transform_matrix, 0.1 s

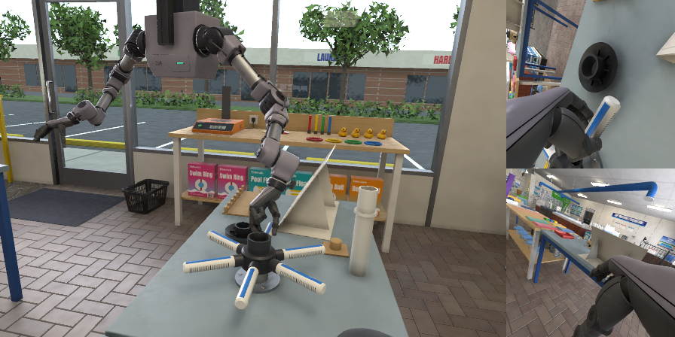R 322 -526 214, 38 0 -93, 65 -71 27, 96, tips 15 -12 123, 26 105 124, 5 106 125, -16 106 122, -40 102 103. L 348 621 65, 41 44 -80, -24 90 37, 20, tips 15 -28 124, 22 -63 125, 5 -63 125, -12 -43 56, -28 -40 51. Base. Camera 1174 1000 497, -86 -45 -25, -48 88 4
right matrix: 0.658 0.651 0.379 0.322 0.703 -0.711 0.002 -0.526 0.271 0.265 -0.925 0.214; gripper: 0.096; thumb: 0.015 -0.012 0.123; index: 0.026 0.105 0.124; middle: 0.005 0.106 0.125; ring: -0.016 0.106 0.122; little: -0.040 0.102 0.103
left matrix: -0.883 -0.235 0.407 0.348 -0.038 0.898 0.438 0.621 -0.468 0.371 -0.802 0.065; gripper: 0.020; thumb: 0.015 -0.028 0.124; index: 0.022 -0.063 0.125; middle: 0.005 -0.063 0.125; ring: -0.012 -0.043 0.056; little: -0.028 -0.040 0.051
base: 0.000 0.000 0.000

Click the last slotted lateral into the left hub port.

right matrix: 0.658 0.651 0.379 0.322 0.703 -0.711 0.002 -0.525 0.271 0.265 -0.926 0.213
left matrix: -0.885 -0.237 0.400 0.349 -0.038 0.894 0.446 0.621 -0.463 0.380 -0.801 0.066; gripper: 0.006; thumb: 0.018 -0.057 0.113; index: 0.021 -0.049 0.120; middle: 0.005 -0.049 0.119; ring: -0.012 -0.042 0.056; little: -0.027 -0.039 0.052
